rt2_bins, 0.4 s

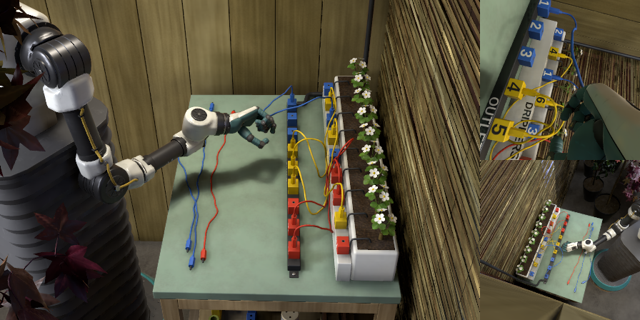R 482 -381 131, 28 -87 -41, 96 23 16, 13, tips 18 27 107, 17 67 108, 7 44 74, -10 40 66, -21 39 59. Base. Camera -593 -1267 1242, 55 52 -65, 66 -75 -4

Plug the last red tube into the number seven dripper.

0 87 114 143 141 176 160 219 128 128 128 128 128 128 128 128 128 128 128 128 128 128 128 128 128 128
